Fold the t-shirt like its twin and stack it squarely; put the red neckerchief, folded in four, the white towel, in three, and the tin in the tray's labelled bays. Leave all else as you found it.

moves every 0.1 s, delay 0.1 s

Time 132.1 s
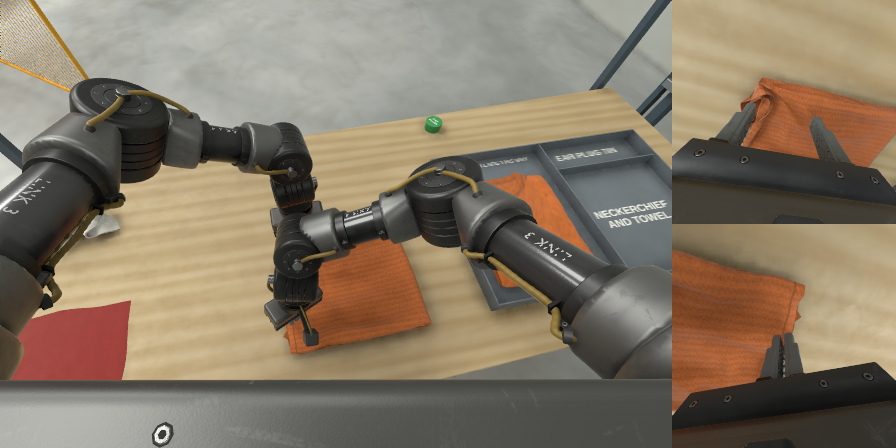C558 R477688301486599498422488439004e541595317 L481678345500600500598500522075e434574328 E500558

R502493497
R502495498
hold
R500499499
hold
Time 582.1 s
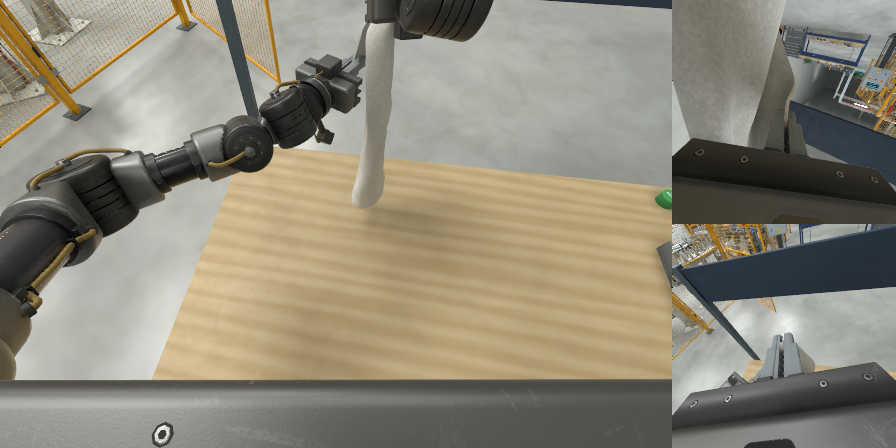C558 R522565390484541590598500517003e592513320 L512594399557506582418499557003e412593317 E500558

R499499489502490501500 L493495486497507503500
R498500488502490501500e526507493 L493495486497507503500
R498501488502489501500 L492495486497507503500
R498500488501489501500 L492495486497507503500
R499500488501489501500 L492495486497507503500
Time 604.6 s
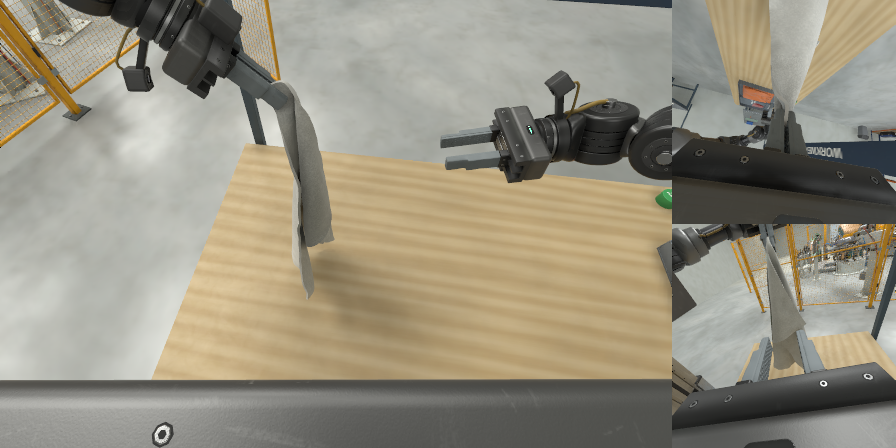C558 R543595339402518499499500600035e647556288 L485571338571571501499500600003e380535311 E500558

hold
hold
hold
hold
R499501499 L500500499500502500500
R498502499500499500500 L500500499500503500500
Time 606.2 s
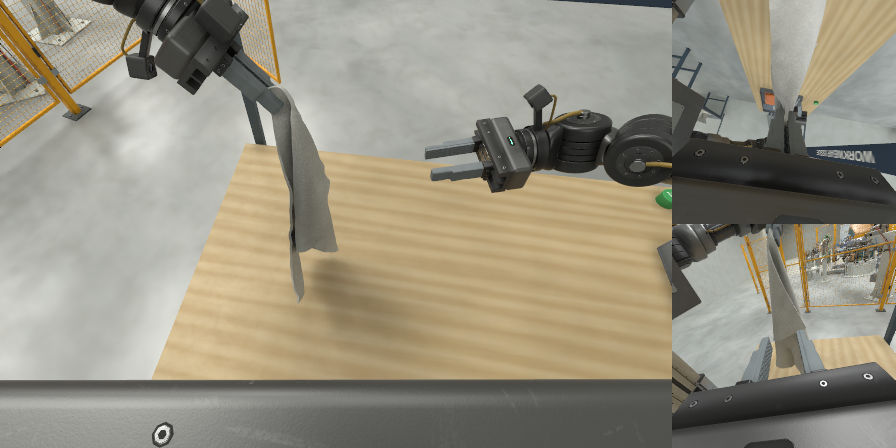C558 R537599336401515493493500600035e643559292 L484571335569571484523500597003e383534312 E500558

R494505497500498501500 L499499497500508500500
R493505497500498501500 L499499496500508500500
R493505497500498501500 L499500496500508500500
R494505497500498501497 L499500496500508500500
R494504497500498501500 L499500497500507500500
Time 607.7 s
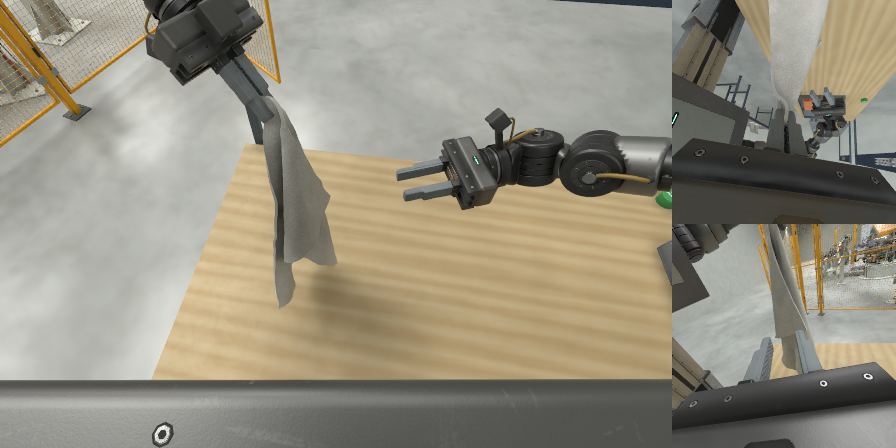C558 R527607332402511482482500598032e636565300 L482571330557571458559499580003e392527316 E500558

R494505497500498501500 L499499497500508500500
R494505497500498501500 L499499497500508500500
R494505496500498501500 L499500496500508501500
R494504496500498501500 L498500496500507501500e510488501
R493504497500498500500 L498500497500508500500
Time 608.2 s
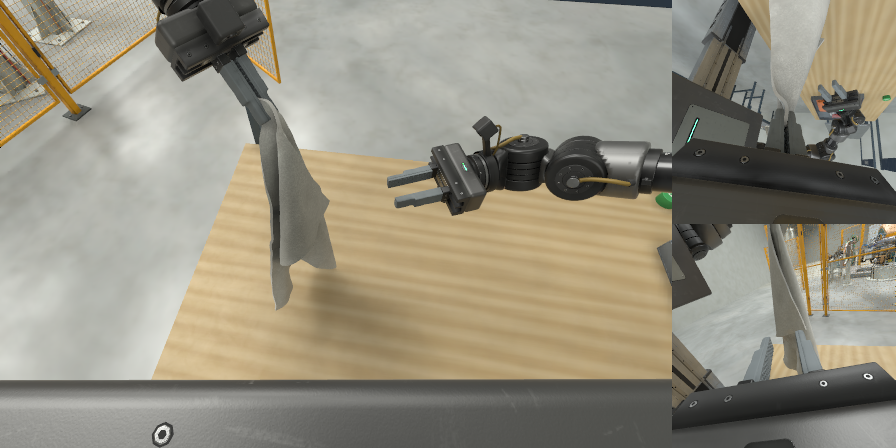C558 R523610330403509478478500598032e633568302 L481571329550571450571500571003e397523318 E500558

R493505497500498500500 L498500497500508500500
R493505497500498501497 L498499497500508500500
R494505497500498501497 L498499497500507500500
R494504497500498501500 L499500497500507500500
R494504496500498501500 L498500496500508500500
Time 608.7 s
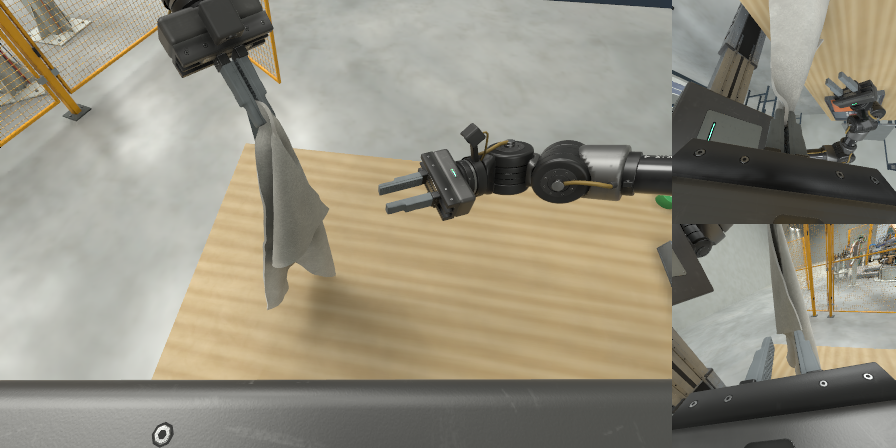C558 R520612329404508475475500597029e630570305 L480571327544571445579500562003e403518318 E500558

R493504496500498501500 L498500496500508500500e513486499
R494505497e493501506 L498500497500508500500e513485498
R494505497500498500500e493501506 L498500497500508500500
R493504497500498501500e493503505 L498500497500508500500
R493504497499498501500e493505504 L498500497500508500500
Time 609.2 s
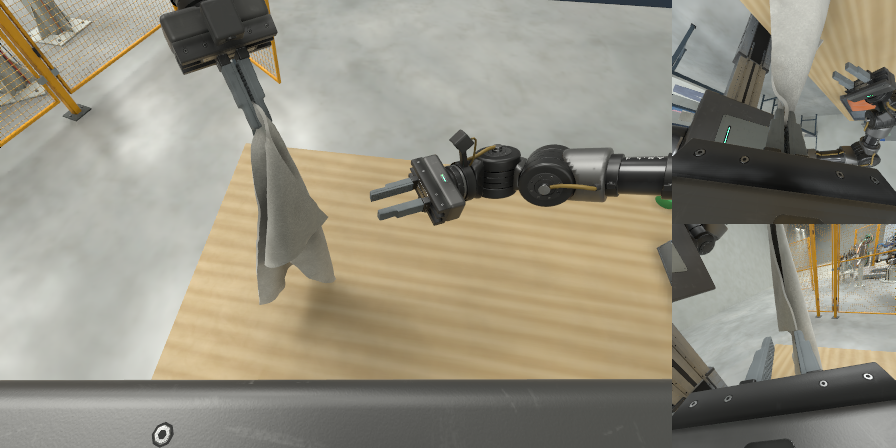C558 R516615327404506471471500596029e626572307 L479571326535571439587499549003e410512318 E500558

R494505496499498501500 L498499497500507500500
R494505496500498501500 L498500497500508500500
R494505497 L498500497500508501500
R494505497500498500500 L499500497500508501500
R494505497500498500500 L499499497500508500500
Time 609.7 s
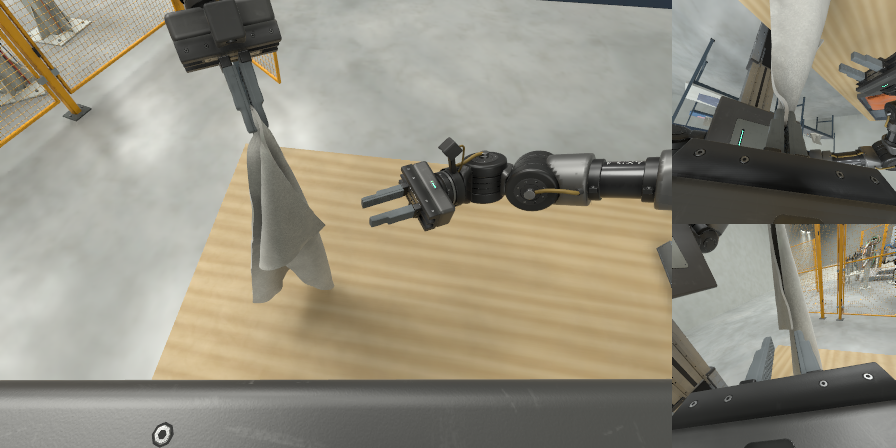C558 R514617325405505468468500595029e623575309 L478571325526571435593500538003e419506317 E500558

R493504497500498501500 L498500497500507500500
R494504497500498501500 L497500497500506500500
R495503497 L497499498499506500500
R496502498500499500500 L498499498500505500500
R498502499 L500500499500503500500
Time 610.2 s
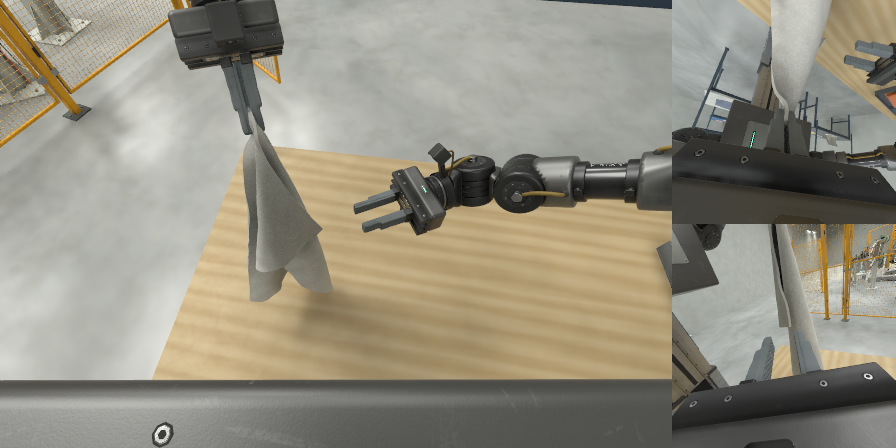C558 R511619324406504465465500594029e620577311 L477571324519571432596500528003e426501316 E500558

R499501499 L501500499500502500500
hold
hold
hold
hold
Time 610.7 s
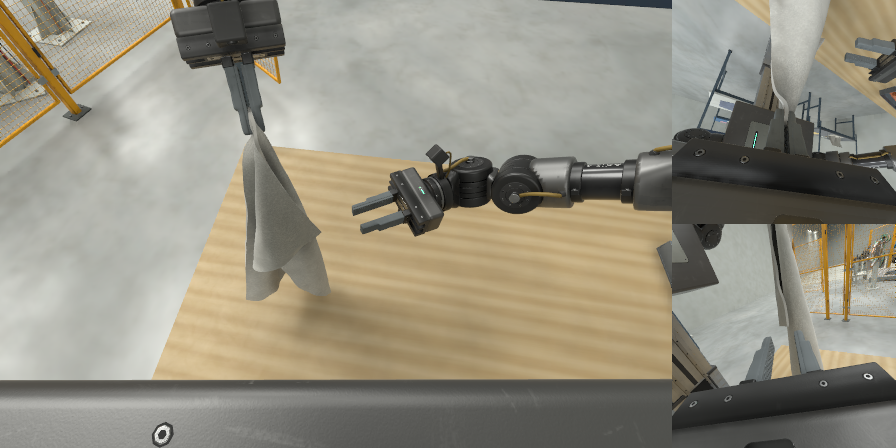C558 R510619324406504465465500594029e620577311 L477571323518571432597500526003e427500316 E500558

hold
hold
hold
R500500500
hold
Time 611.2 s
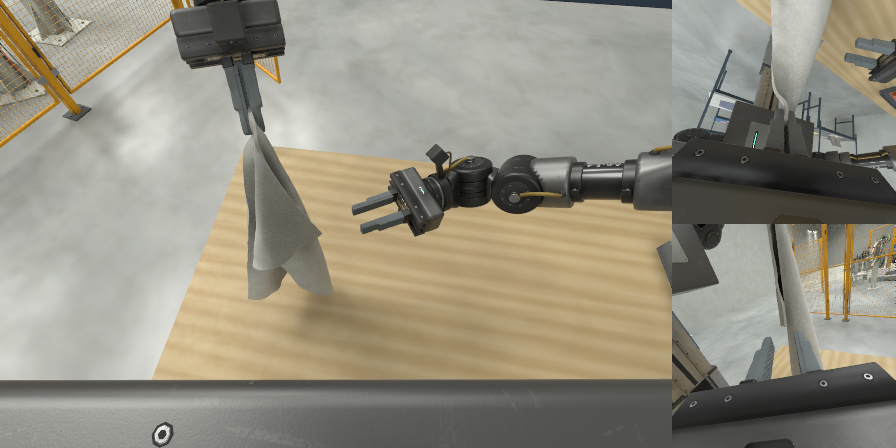C558 R510619324406504465465500594029e620577311 L477571323518571432597500526003e427501316 E500558

hold
hold
hold
hold
hold
hold
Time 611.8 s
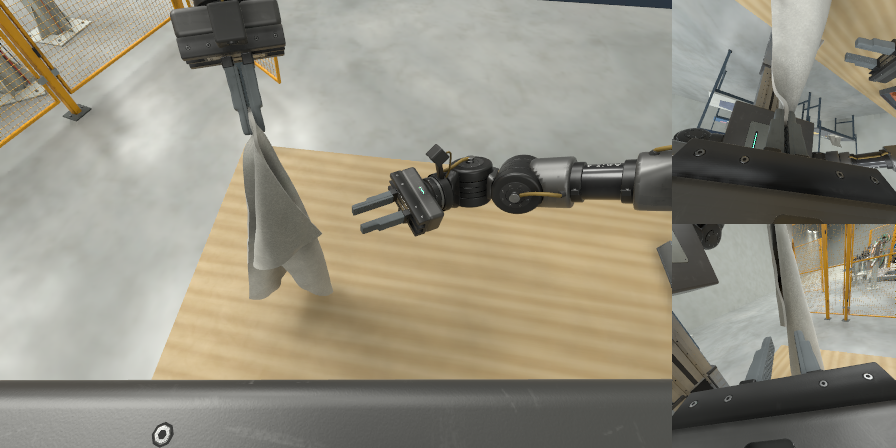C558 R510620324406504465465500594029e620577311 L477571323518571432597500526003e427501316 E500558

hold
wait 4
R498500499
R495500498500500500497
R492500497
R490500496
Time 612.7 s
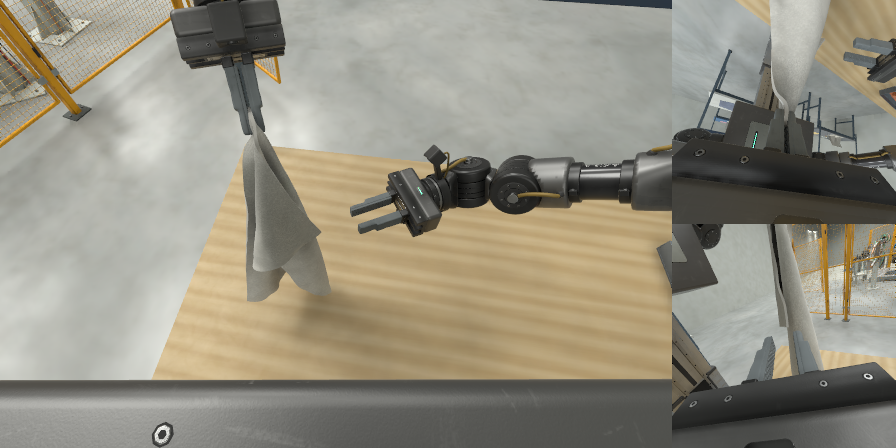C558 R509620323406504465465500594026e619577311 L477571323518571432597500526003e427501316 E500558

R488500495
R486500494
R486500494
R486500494500500500497
R485500494
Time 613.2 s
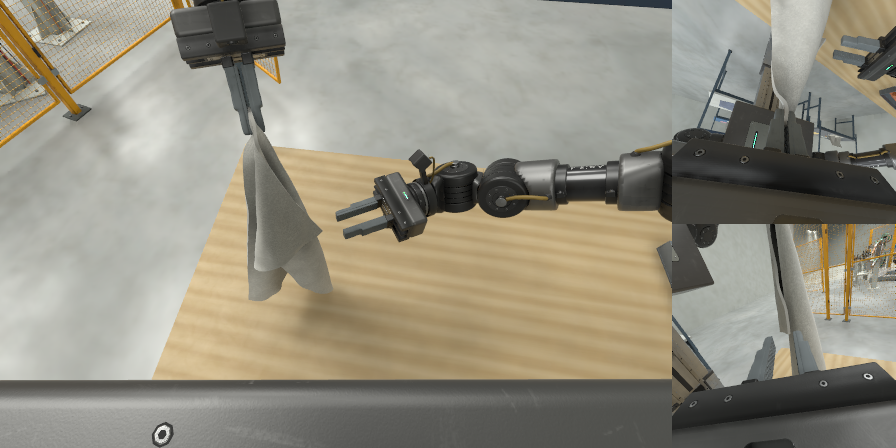C558 R502620321406504465465500594026e615579313 L477571323518571432597500526003e427501316 E500558

R485500495
R487500495
R489500496
R492500497499500501500
R495500498
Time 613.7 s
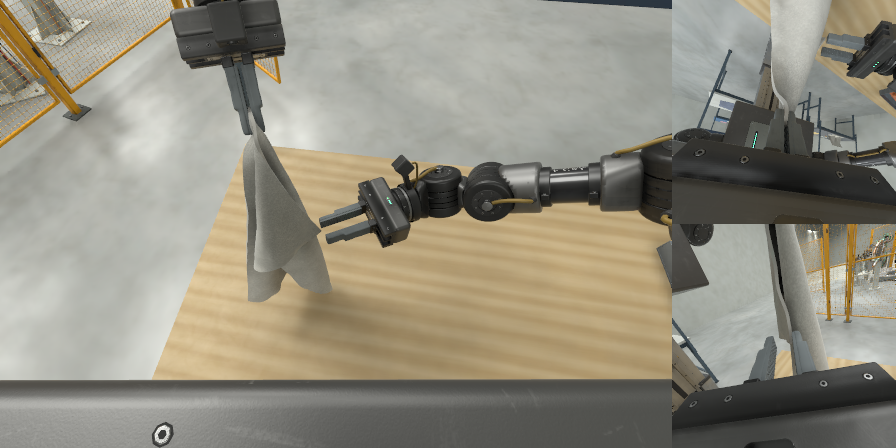C558 R495620318406503465465500594023e611581315 L477571323518571432597500526003e427501316 E500558

R497500498500500500500
hold
hold
hold
hold
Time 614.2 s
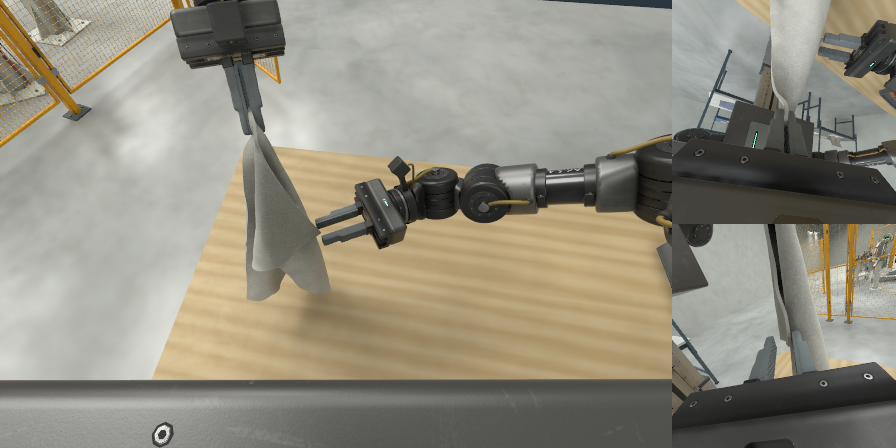C558 R495620318406503465465500594023e611581315 L477571323518571432597500526003e427501316 E500558

hold
hold
hold
hold
hold
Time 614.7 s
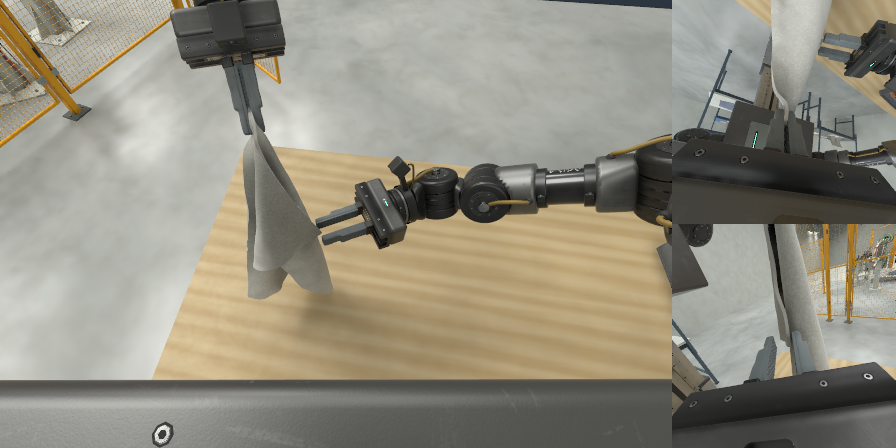C558 R495620318406503465465500594023e611581315 L477571323518571432597500526003e427501316 E500558

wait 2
R499500499
R497500499
R495500497
R493500496
R492500495
R491500495
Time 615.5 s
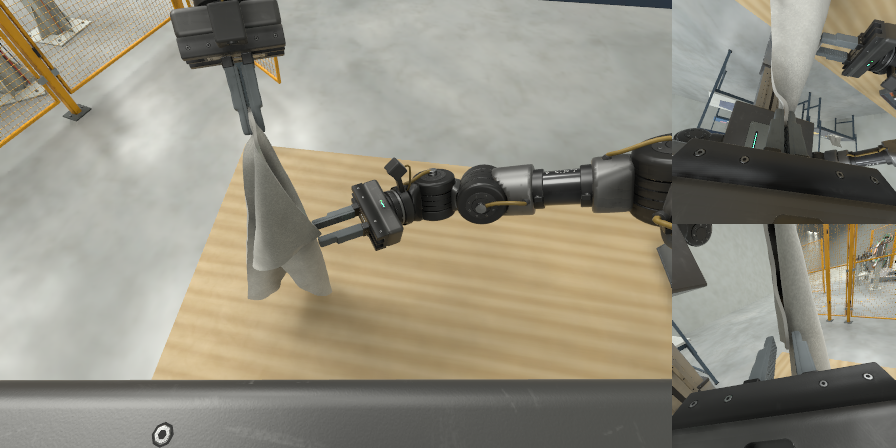C558 R492620317406503465465500594023e609582315 L477571323518571432597500526003e427501316 E500558

R491500496
R492500496
R494500497
R496500498
R498500499
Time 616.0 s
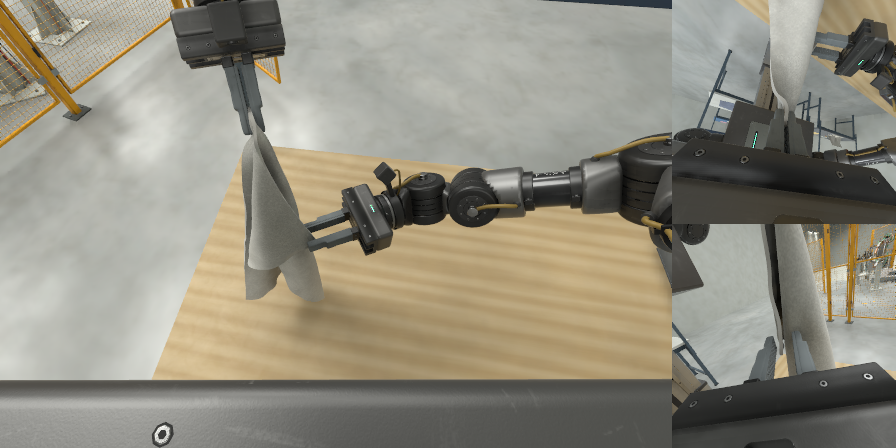C558 R488620315406503465465500594023e607583316 L477571323518571432597500526003e427501316 E500558

R500500499500500500497
hold
R500500500
hold
hold
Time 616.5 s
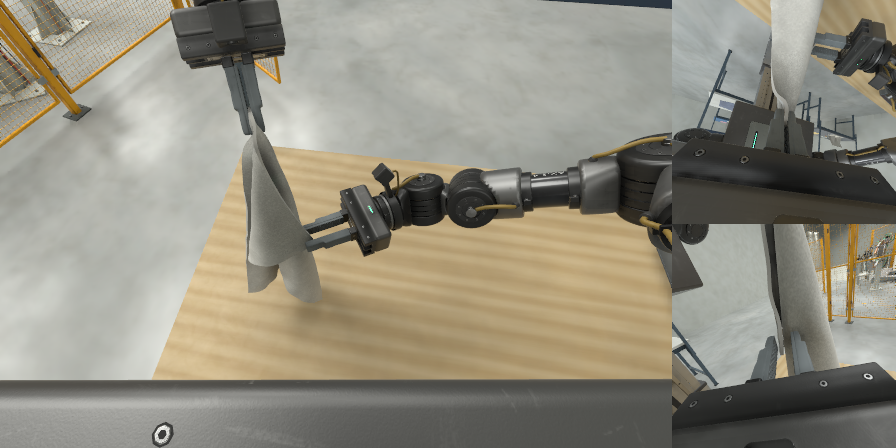C558 R488620315406503465465500594020e607583316 L477571323518571432597500526003e427501316 E500558

hold
hold
R500500500500500500503
hold
hold
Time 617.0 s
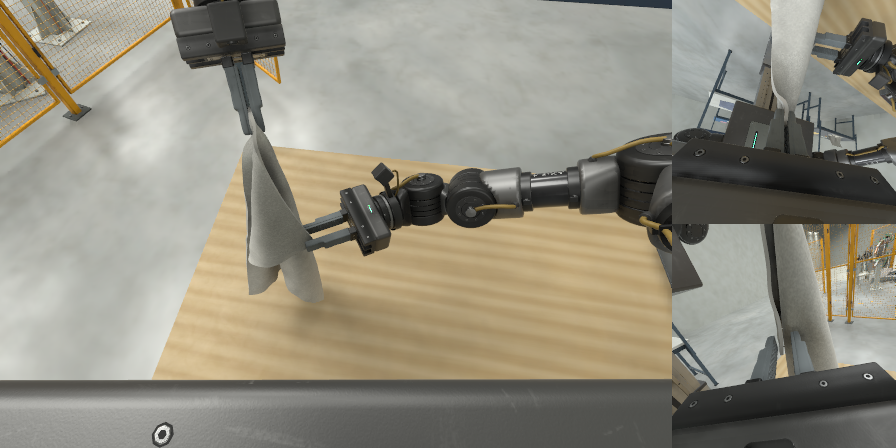C558 R488620315406503465465500594023e607583316 L477571323518571432597500526003e427501316 E500558

hold
R500500499500500500497
hold
hold
hold
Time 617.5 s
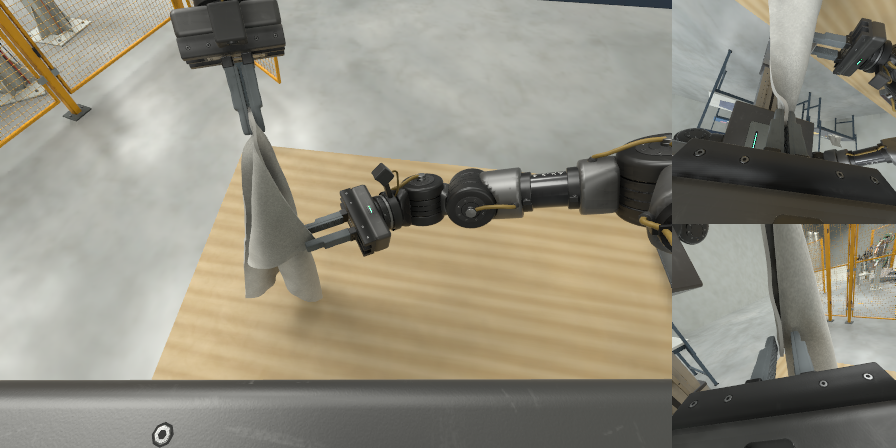C558 R488620315406503465465500594020e607583316 L477571323518571432597500526003e427501316 E500558

hold
hold
R500499500
R500499500500500500503
hold
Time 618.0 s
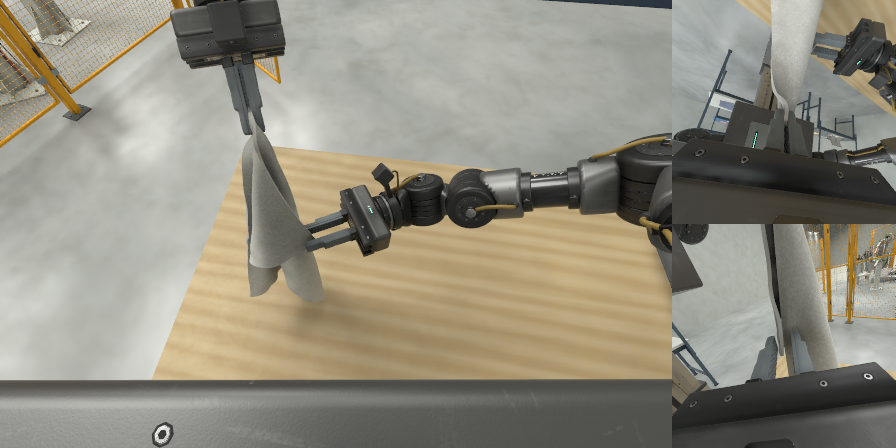C558 R488620315406503465465500594022e607583316 L477571323518571432597500526003e427501316 E500558

hold
R500500500500500500497
hold
hold
hold
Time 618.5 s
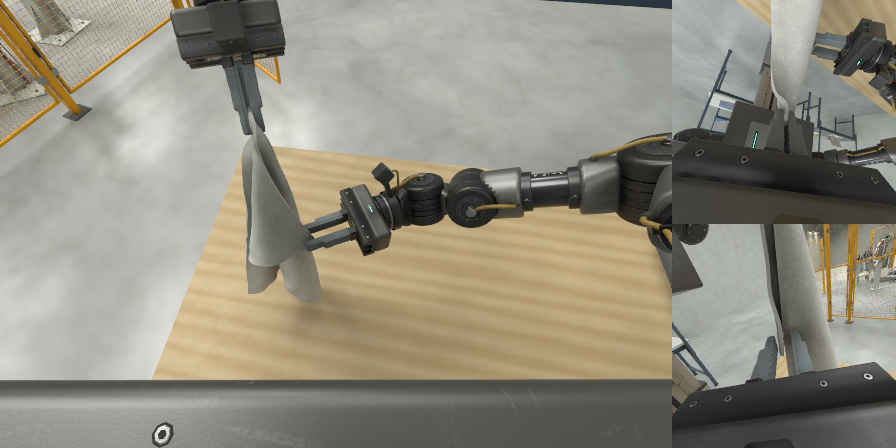C558 R488620315406503465465500594020e607583316 L477571323518571432597500526003e427501316 E500558

hold
hold
hold
R500500500500500500503
hold
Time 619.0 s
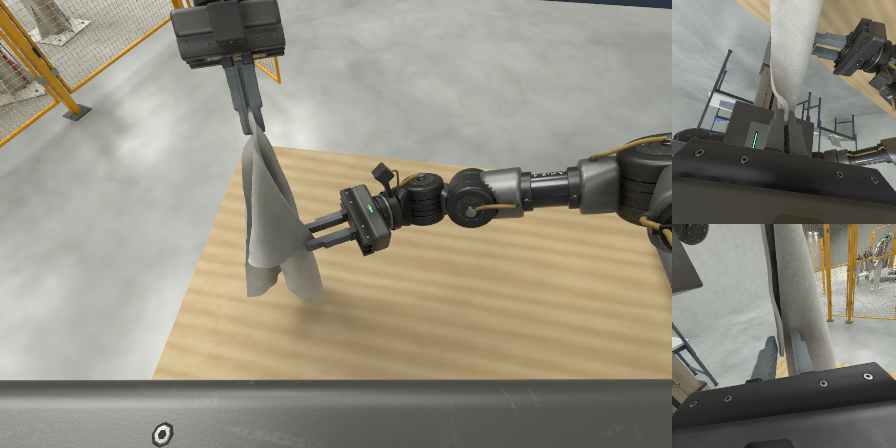C558 R488620315406503465465500594020e607583316 L477571323518571432597500526003e427501316 E500558

hold
hold
R500500499500500500497
hold
hold
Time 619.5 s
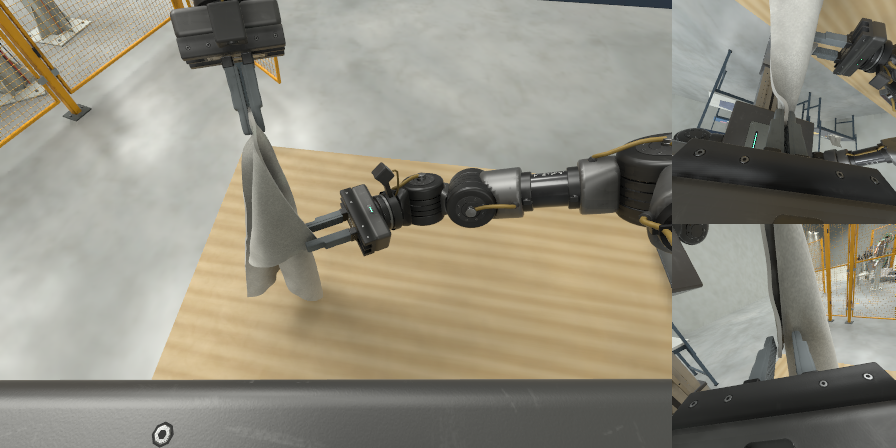C558 R488620315406503465465500594022e607583316 L477571323518571432597500526003e427501316 E500558

hold
hold
hold
hold
hold
